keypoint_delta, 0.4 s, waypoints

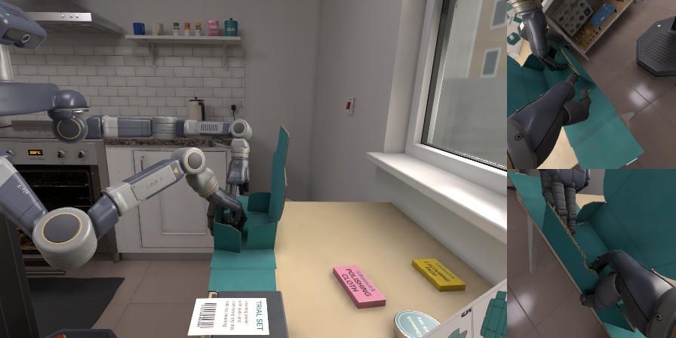R -78 392 784, -6 100 -3, 90 7 43, 43, tips 15 16 124, 23 70 125, 6 78 125, -10 41 65, -22 39 58. L -61 375 996, 4 97 24, 12 -24 96, 52, tips 27 -83 87, 24 -149 90, 5 -153 102, -10 -37 59, -21 -38 54. Base. Camera 1231, 0 26 97, 100 -1 0

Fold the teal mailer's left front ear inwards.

R501505500492498497500500501t500501500i500501500m500502501r500500499l500500500 L501500535478506489501499497t500500501i510511513m500499499r499499500l501500500 B500500500
